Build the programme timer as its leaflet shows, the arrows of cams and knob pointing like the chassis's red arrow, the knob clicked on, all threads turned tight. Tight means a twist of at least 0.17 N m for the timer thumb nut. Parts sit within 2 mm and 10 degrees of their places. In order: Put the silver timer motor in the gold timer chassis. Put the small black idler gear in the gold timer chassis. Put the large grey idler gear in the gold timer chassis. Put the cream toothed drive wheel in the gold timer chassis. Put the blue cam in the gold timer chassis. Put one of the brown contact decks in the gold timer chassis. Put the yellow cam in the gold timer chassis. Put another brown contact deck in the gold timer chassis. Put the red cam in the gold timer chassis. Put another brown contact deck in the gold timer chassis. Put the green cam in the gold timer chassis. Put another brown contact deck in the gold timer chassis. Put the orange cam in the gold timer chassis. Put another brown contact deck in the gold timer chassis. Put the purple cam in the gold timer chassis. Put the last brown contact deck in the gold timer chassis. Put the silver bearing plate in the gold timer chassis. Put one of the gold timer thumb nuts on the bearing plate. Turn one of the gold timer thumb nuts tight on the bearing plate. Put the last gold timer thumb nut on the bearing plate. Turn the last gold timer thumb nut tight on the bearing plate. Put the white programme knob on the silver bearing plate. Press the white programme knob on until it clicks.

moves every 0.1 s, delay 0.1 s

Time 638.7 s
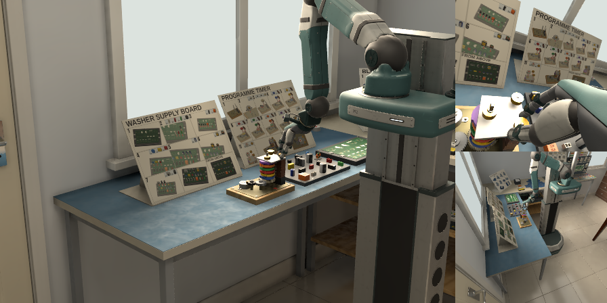C518 R545680799474596495480500598009t528529627i527563627m506543574e567543777

R496498502507474482500t491489497i495511499
R496498500508473483500t489492497i493507499
R496498499510472484500t491499499i492500500
R496498499512472485500t495503500i493497500
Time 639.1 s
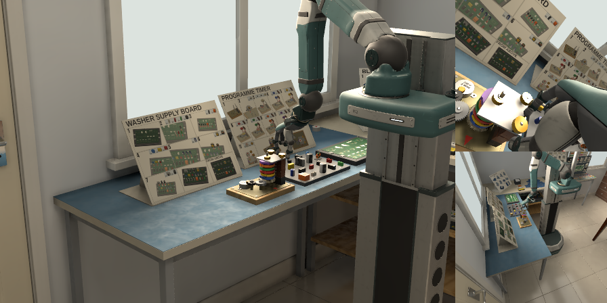C518 R545679800501600501444500583024t519519624i522573626m506543574e566539774

R496499498513473486500t497504501
R496499497513476488500
R497499497513479490500i499499500
R499500498508487494500t500501500
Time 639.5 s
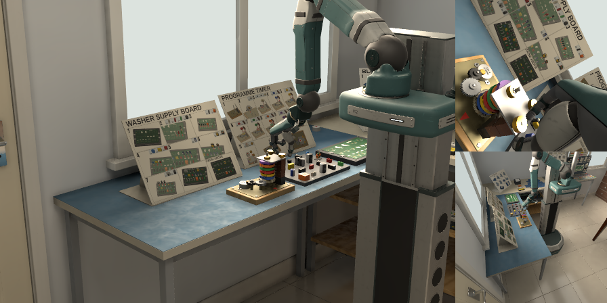C518 R544678800516596523418500557019t515523625i516571626m506543574e564539772

hold
hold
hold
R498500498500500501500
R497500497
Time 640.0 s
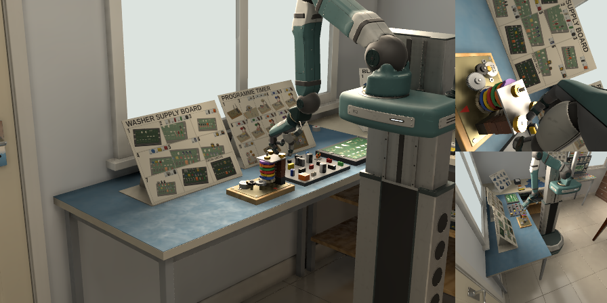C518 R544678800518594529414501550018t515524625i516570626m506543574e563539772

hold
hold
hold
Rt513513501i505492501
Ri505490500
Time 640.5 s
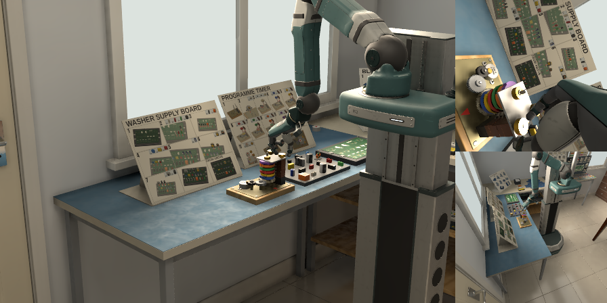C518 R543678799517594529413500550018t515524625i516570626m506543574e562539772

Rt510512500i504488499
Rt508516496i501486496
Rt506520494i501484494
Rt503522493i501483494
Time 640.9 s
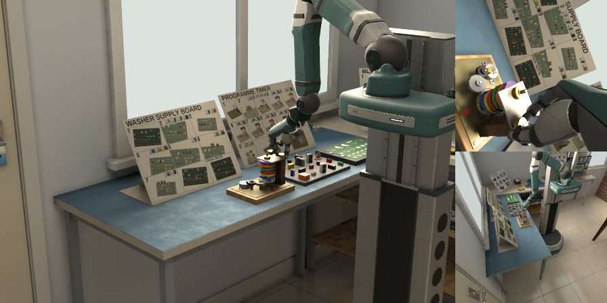C518 R543678799517594529413500550008t528530627i521563627m506543574e562539772

Rt501524493
Rt501525492i498484494
Rt501525492
hold
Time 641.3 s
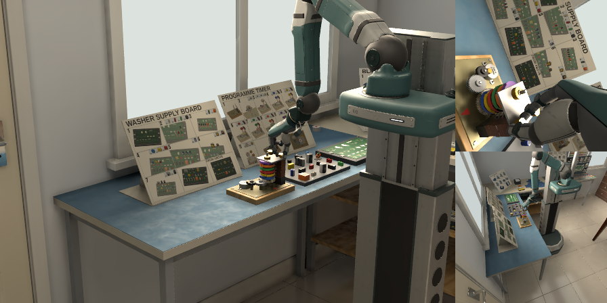C518 R543678799517594529413500550004t532534626i525562626m506543574e562539771

hold
Rt501493500i500503500
Rt505488499i500508500
R500500501t508490497
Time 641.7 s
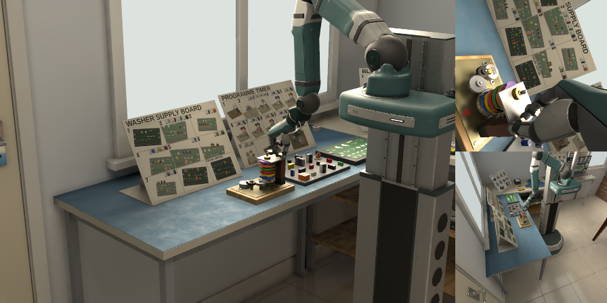C518 R543678799517594529413500550003t533534625i524562626m506543574e562539771

Rt506487497i501508499
Rt499490499i502509499
Rt494495501i500503500
Rt492501502i498500501
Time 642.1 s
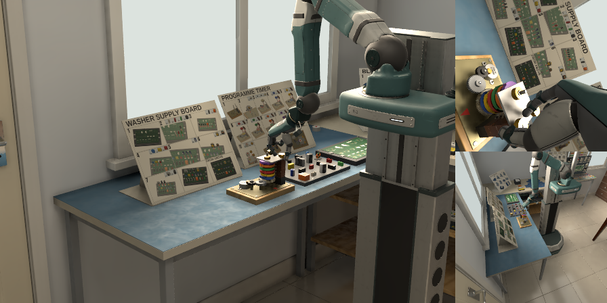C518 R543678799517594529413500550022t540520623i525572625m506543574e562539771

Rt493503501i496497500
hold
Rt497502500
hold
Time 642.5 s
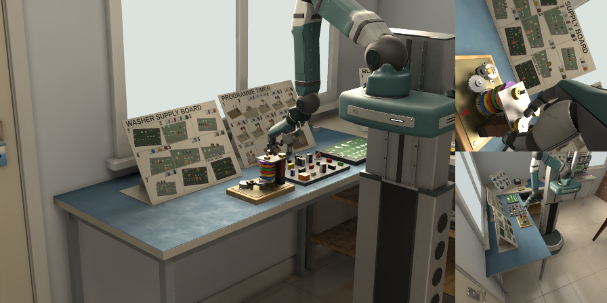C518 R543678799517594529413500550021t531521624i522571625m506543574e562539772

hold
Rt485502500i493500500
hold
R500500501t488501500i495502500
R501499502501500500500t497509498i500494499m500500499
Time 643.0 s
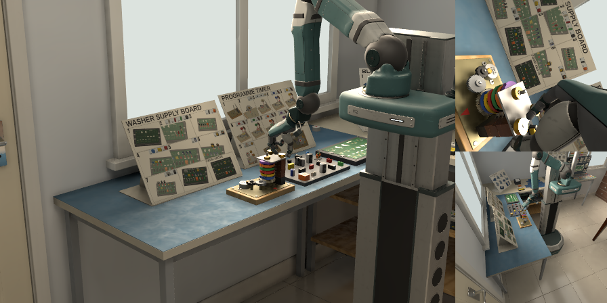C518 R543678799517594529413500550019t517523625i516571625m506543574e562539772

Rt499501500i500499500m500500501
Rt500507499i500493499m500500499
Rt499496501i499501501m500500501
Rt500497500
hold
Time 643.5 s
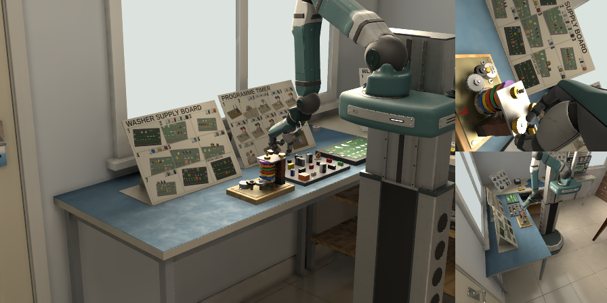C518 R544678800517594530413499550014t515527624i515568625m506543574e562539772

Rt508507501i505494500
Rt513511501i505489499
Rt511512500i504489499
Rt510514498i502489498
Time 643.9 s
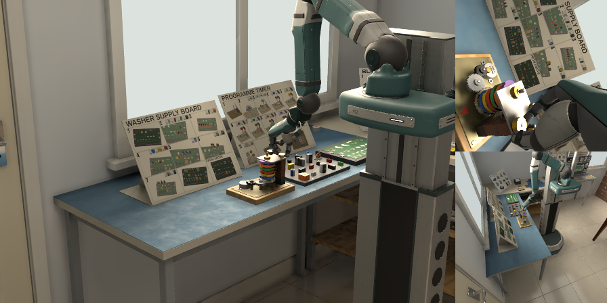C518 R544678800517594530413499550009t522529626i520563626m506543574e562539772

Rt508520495i502488497
R499501500t506524493i501487497
Rt504526492i501486496
Rt502526492i499484494
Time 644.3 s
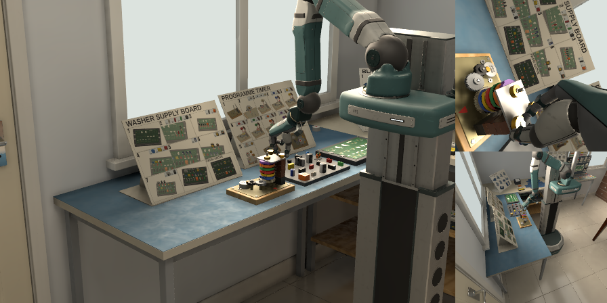C518 R544678800517594530413499550007t525530627i523562627m506543574e563539772

hold
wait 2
R500502501491513506500
R501502502483526512500
R503502502481532516500
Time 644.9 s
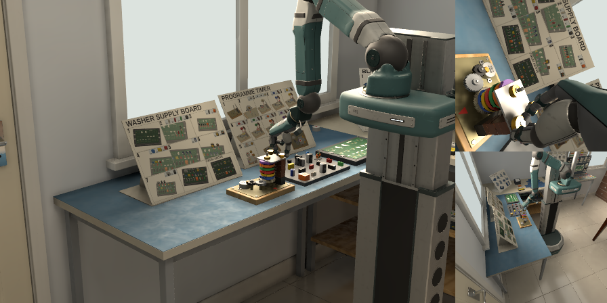C518 R544678800516596525417499556007t523531627i524562626m506543574e563539772

R504503502484534518500
R505503501487535520500
R505504500489534521500
R505504499492532522500
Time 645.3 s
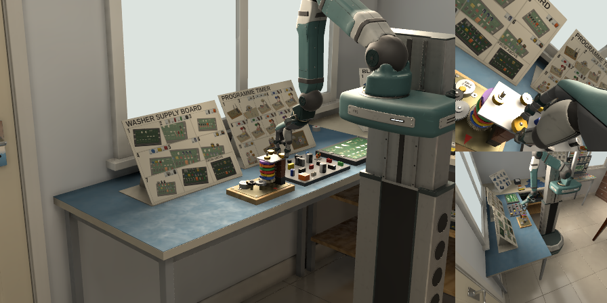C518 R546679800491600496458500591004t516533626i525562626m506543574e567539775

R505504498494528521500
R503503499497517514500
R501502501499507505500
hold
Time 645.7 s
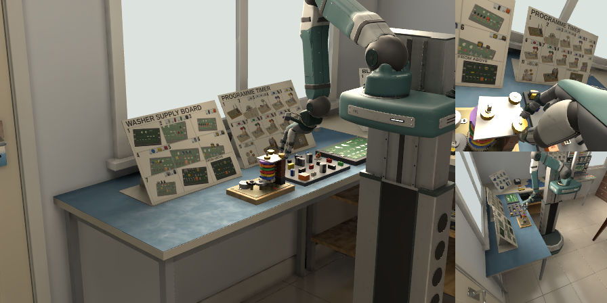C518 R546679799467594496488500599001t512537625i526563627m506543574e567543777

hold
Rt512489501i500503500
Rt512486500i501509500
Rt513487499i500508499
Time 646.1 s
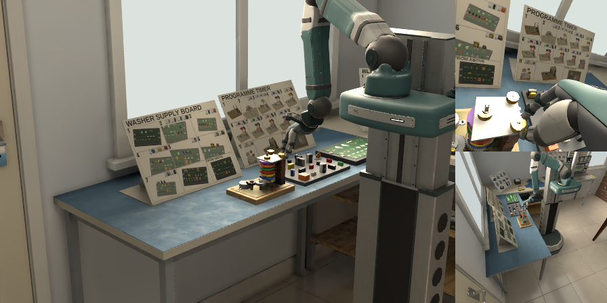C518 R547680799467594496490501599000t514538625i525562626m506543574e568543777

Rt513486499i501509500
Rt509481498i501502500
Rt508489499i500500501
Rt502500500i498499500
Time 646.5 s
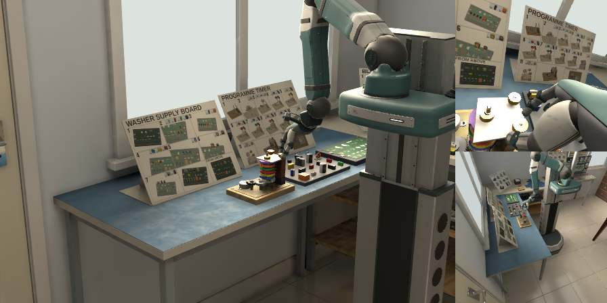C518 R546680799467594496490501599023t529519624i526571626m506543574e567543777

Rt498507501i496500500
Rt497507501
Rt498505500
hold
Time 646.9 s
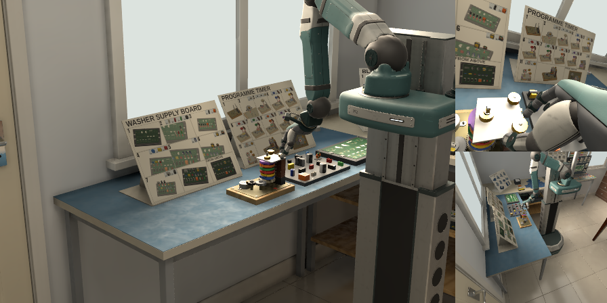C518 R546680799467594496490501599023t530519625i522571626m506543574e568543777

hold
Rt486500500i494501499
R500500500501498499500t487508499i495494498m500500499
R497499500502489492500t488502500i494499500m500501500
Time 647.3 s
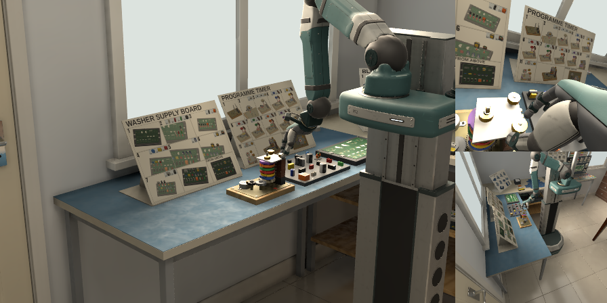C518 R546680799467594496490500599020t523522625i519571626m506543574e568543777

R494498501504479484500t497510498i499491498m500500498
R494498501506475482500t499498500i499502500m500500501
R495498501507474482500t499497500m500500501
R495498500508473483500t499495501i499505501m500500501
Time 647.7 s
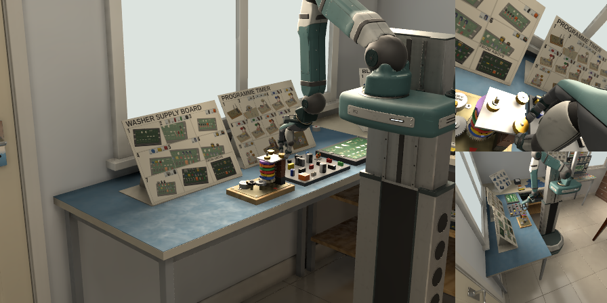C518 R545679800489599496461499592013t516527624i516566624m506543574e567540775

R495499499510473484500
R496499498512473486500
R496498498513474487500
R496498497513476488500
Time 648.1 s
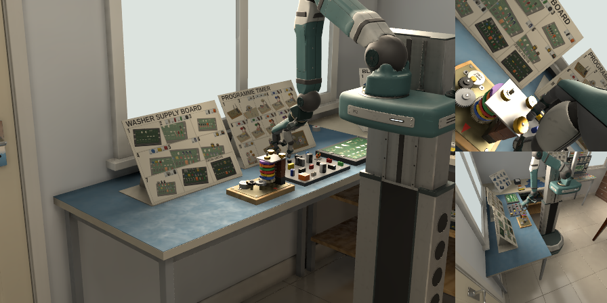C518 R544679800511599512428499569018t515523625i515570625m506543574e565538773

R497499497513479490500
R499500498508487494500
hold
hold
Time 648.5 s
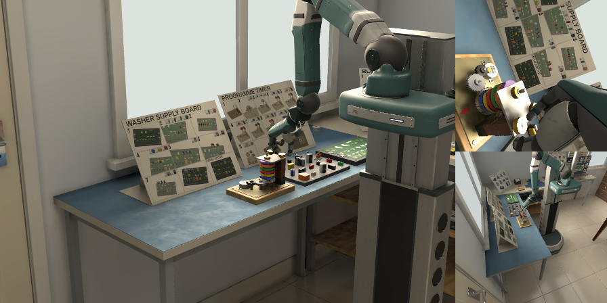C518 R544678800517594530413500550018t515523625i515570625m506543574e562539772

Rt508507500i505494500
Rt513512500i505491500
Rt511513500i504491500
Rt508512499i502490499
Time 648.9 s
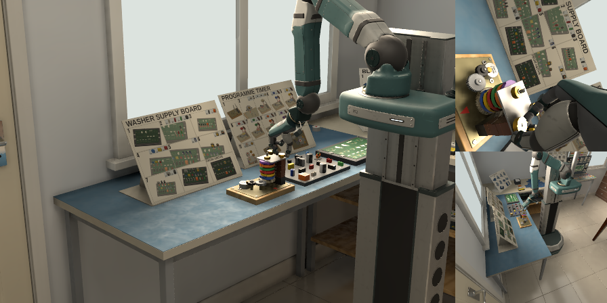C518 R544678800517594530413500550010t523529625i520564626m506543574e562539772

Rt508516497i502490498
R499501499t505521495i502488498
R499501499t503525493i501487497
Rt502526492i500485495
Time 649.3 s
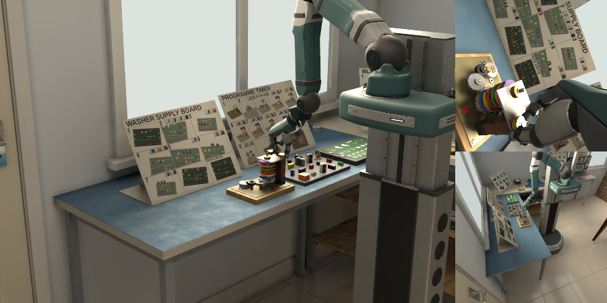C518 R544678800517594530413500550008t525530627i523563627m506543574e563539772

Rt502526492i498484495
Rt502526492
hold
hold
R500502504492514507500
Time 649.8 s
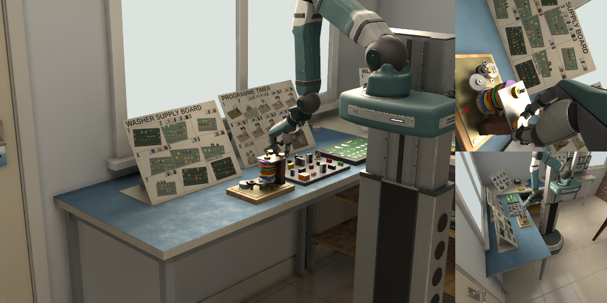C518 R544678799517594530413500550007t523532627i525564627m506543574e562539772

R501503506484527513500
R502503506482533517500
R504504505484535518500
R505504504487535520500
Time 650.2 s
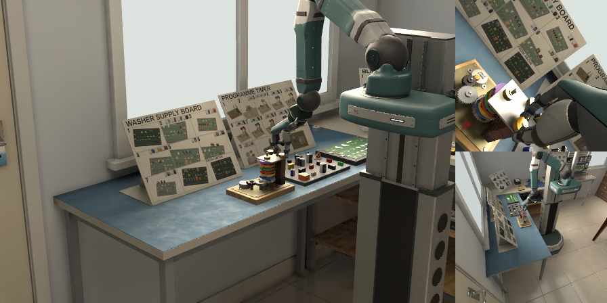C518 R544679799508599509432499574007t519532627i525563627m506543574e565538772

R505504503489535522500
R505504501492532522500
R504504501495528521500
R502504502498517514500
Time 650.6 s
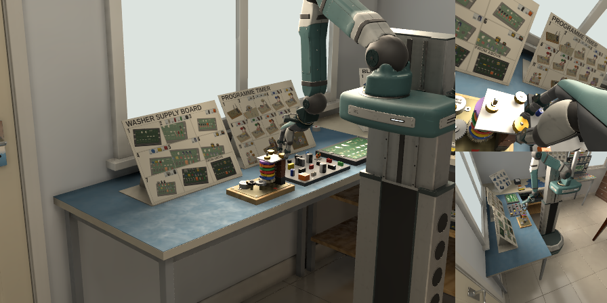C518 R546679799478597495475500597004t514534626i525563627m506543574e567541776

hold
R500502503500502501500
hold
hold
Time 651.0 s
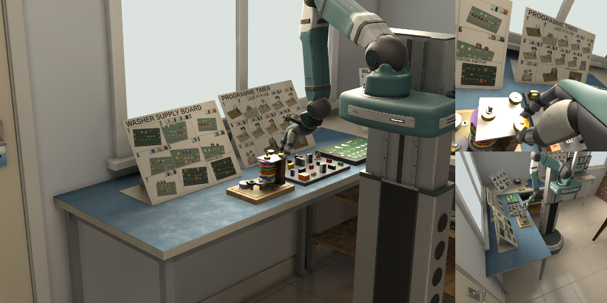C518 R546680798466594496489500599005t515534627i525563627m506543574e567544777

R500500503t510503499i497488497
R500498502t503501500i499496499
R500492502t499500500i500501500
R501485500t498500500i501504500
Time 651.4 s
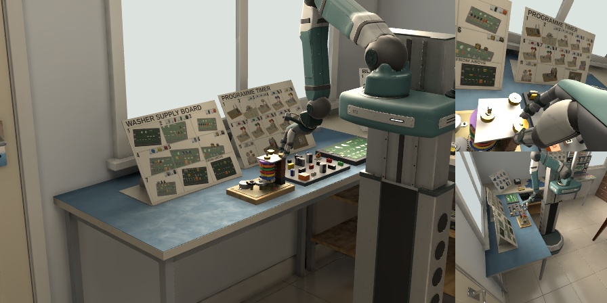C518 R546679799466594497490500599008t517530627i525563627m506543574e567543777

R501483500t499498499i501506500
R501485500t500489498i497510499
R500492500t500492498i494505499
R500497500t500496498i493501499
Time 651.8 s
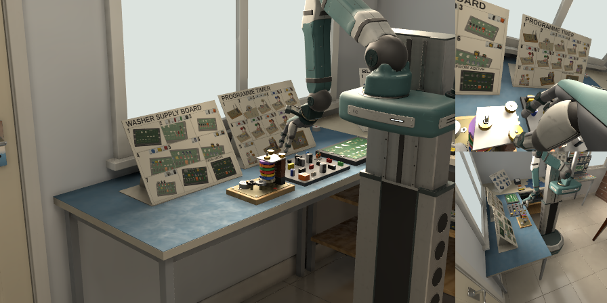C518 R546673799466594497490500599017t515525626i524570627m506543574e569537774

Ri494498499
R500500500t500501499i496498499
Rt500495500i497505500
Rt500483500i498517500
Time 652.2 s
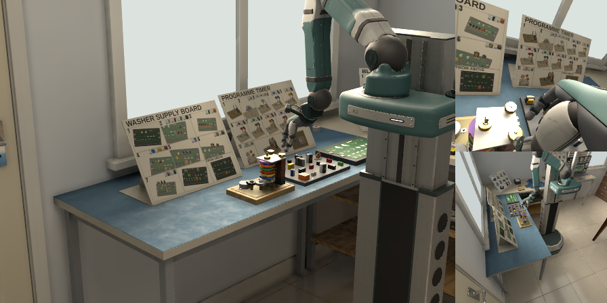C518 R546673799466594497490500599018t515524624i517569625m506543574e569536774

Rt500472500i499529500
Rt500470498i500528498
Rt500479498i500520497
hold
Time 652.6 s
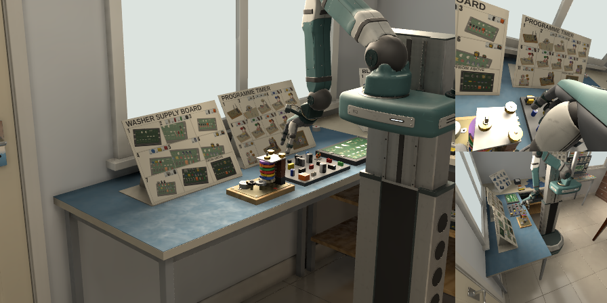C518 R546673799466594497490500599062t515494624i515600625m506543574e569536774

hold
hold
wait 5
R494493493500497500500t500514502i500484502
R486488484500493499500t500517502i500482502
